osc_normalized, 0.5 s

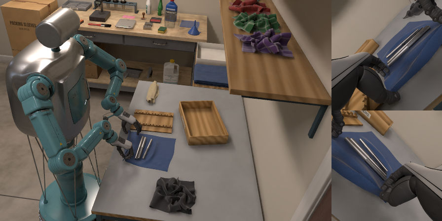R 387 -98 830, 1 0 -100, 100 7 1, 1, tips 16 39 123, 21 54 124, 4 55 124. L 377 105 821, 17 -1 -99, -98 6 -17, 56, tips 15 -11 124, 21 -82 125, 4 -82 126. Base. Camera 673 -1177 1960, -7 80 -59, 99 13 6

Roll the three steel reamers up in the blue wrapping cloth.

[0.000, 0.000, 0.000, 0.000, 0.000, 0.000, 1.00, 0.000, 0.000, 0.000, 0.000, 0.000, 0.000, 0.000, 0.000, 0.000, 0.024, -0.002, -0.026, 0.012, 0.150, 0.001, -0.37, -0.003, 0.038, -0.001, -0.001, -0.021, 0.006, 0.000, -0.034, 0.001, 0.000, 0.000, 0.000]
